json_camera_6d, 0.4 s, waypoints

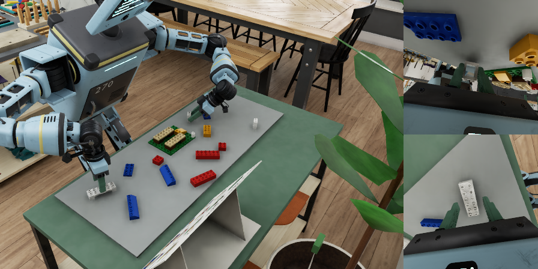R -353 167 1224, -5 80 60, -53 -53 66, 55. L -47 -81 1605, -73 53 44, -6 60 -80, 31. Base. Camera 938, 4 -80 -60
{"right": {"position": [-0.353, 0.167, 1.224], "rotation": [-0.846, 0.283, -0.452, -0.531, -0.527, 0.664], "gripper": 0.055}, "left": {"position": [-0.047, -0.081, 1.605], "rotation": [0.686, 0.605, 0.404, -0.056, 0.598, -0.800], "gripper": 0.031}, "base": [0.000, 0.000, 0.000]}

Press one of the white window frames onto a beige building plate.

{"right": {"position": [-0.354, 0.167, 1.224], "rotation": [-0.846, 0.283, -0.452, -0.531, -0.527, 0.663], "gripper": 0.055}, "left": {"position": [-0.047, -0.074, 1.611], "rotation": [0.627, 0.644, 0.439, -0.057, 0.600, -0.798], "gripper": 0.000}, "base": [0.000, 0.000, 0.000]}
